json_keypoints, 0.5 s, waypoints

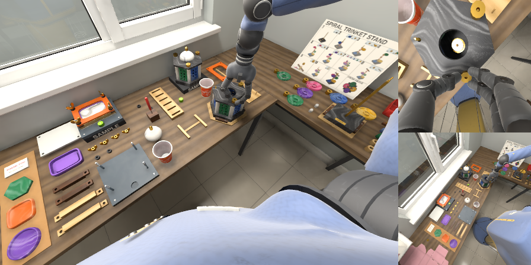R 607 -277 159, -1 1 -100, -47 -88 0, 13, tips 0 -18 176, 15 16 178, -15 17 178. Base. Camera 126 -20 650, 55 -10 -83, -19 -98 0
{"arm": {"points": [607.8, -277.4, 278.6, 614.8, -262.1, 158.7, 599.3, -291.0, 158.6], "thumb": [0.0, -18.4, 176.2], "index": [15.2, 16.4, 178.0], "middle": [-15.2, 17.5, 177.9]}, "base": [0.0, 0.0, 0.000]}

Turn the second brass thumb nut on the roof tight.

{"arm": {"points": [609.0, -278.5, 278.0, 618.1, -276.6, 157.9, 598.3, -279.1, 158.1], "thumb": [0.0, -9.9, 173.1], "index": [15.2, 9.4, 175.5], "middle": [-15.2, 10.2, 175.5]}}
